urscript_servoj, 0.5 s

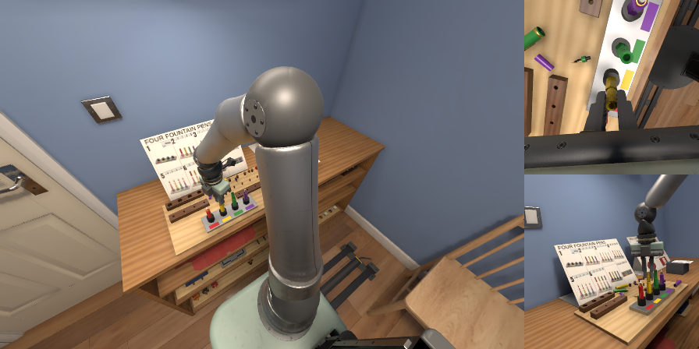R joints 21 15 28 124 -10 44 83, 436 29 127, 0 0 -100, -93 -36 0, 12. Torso joints 476. Base. Camera 1 107 689, 59 -37 -71, -53 -85 0
servoj([0.3656, 0.2613, 0.4917, 2.1566, -0.1770, 0.7662, 1.4445])
rq_move(226)
set_torso([0.476])
set_base([0.000, 0.000, 0.0000])

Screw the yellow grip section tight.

servoj([0.1638, 0.2389, 0.2642, 2.1608, -0.0917, 0.7507, 2.4668])
rq_move(233)
